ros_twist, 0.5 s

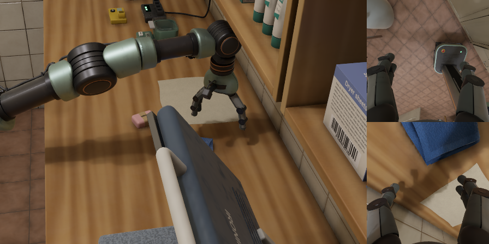R 505 -664 71, 4 -1 -100, -6 100 -1, 118, tips 0 -68 145, 12 67 147, -12 67 146. L 314 326 18, 0 0 -100, 0 -100 0, 126, tips 0 75 145, 12 -74 147, -12 -74 147. Camera -523 -1192 917, 68 42 -60, 55 -84 3

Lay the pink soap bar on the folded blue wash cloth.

right_twist: {linear: {x: -0.011, y: 0.047, z: 0.020}, angular: {x: 0.01, y: 0.02, z: -0.11}}
right_gripper: {position: 0.094}
right_thumb: {thumb_x: 0.000, thumb_y: 0.025, thumb_z: 0.000}
right_index: {index_x: 0.000, index_y: -0.025, index_z: 0.001}
right_middle: {middle_x: 0.000, middle_y: -0.026, middle_z: 0.000}
left_twist: {linear: {x: 0.000, y: -0.001, z: 0.000}, angular: {x: 0.00, y: 0.00, z: 0.00}}
left_gripper: {position: 0.126}
left_thumb: {thumb_x: 0.000, thumb_y: 0.000, thumb_z: 0.000}
left_index: {index_x: 0.000, index_y: 0.000, index_z: 0.000}
left_middle: {middle_x: 0.000, middle_y: 0.000, middle_z: 0.000}
